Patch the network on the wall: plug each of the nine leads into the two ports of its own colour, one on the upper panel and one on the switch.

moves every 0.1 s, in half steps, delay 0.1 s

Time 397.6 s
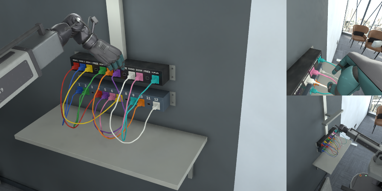C527 R466618543522586545582509444009t514527621i515569623m507534580r492530574l482531564e418583515

R464446439500516504500t501488500i500511500r500501503l500501505
R473460455500512504500t501488500i500511500m500501503r500501502
R487478478t500488500i500511499m500501503l500501502
R496492494t500488500i500511498m500501503
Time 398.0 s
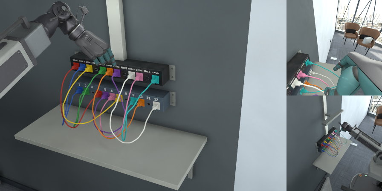C527 R458608531524587544576512436030t515513622i515583623m507535583r491531578l482532569e412573506

Rt500488500i500511498
Rt501488500i501510498m499501503
Rt501488500i501510497
Rt500489500i500509497
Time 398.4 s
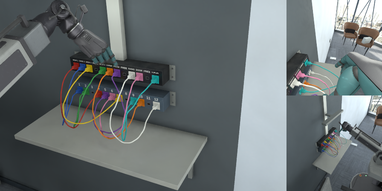C527 R458607531524587543576511436052t515499622i515596621m506536586r491532578l482532570e411572505

Ri500506498
hold
hold
hold
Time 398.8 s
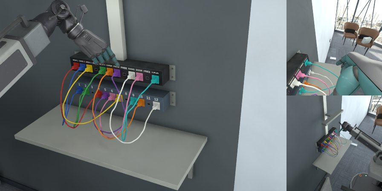C527 R458607531524587543576511436065t515490622i515603618m506537587r491532578l482532570e411572505

hold
hold
hold
hold
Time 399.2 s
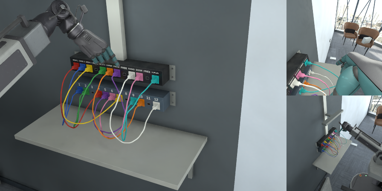C527 R458607531524587543576511436065t515490622i515604618m506537587r491532578l482532570e411572505

hold
hold
hold
hold
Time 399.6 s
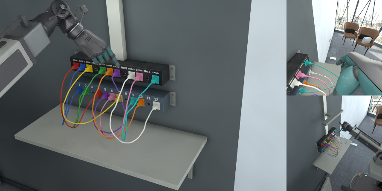C527 R458607531524587543576511436065t515490622i515604618m506537587r491532578l482532570e411572505

done
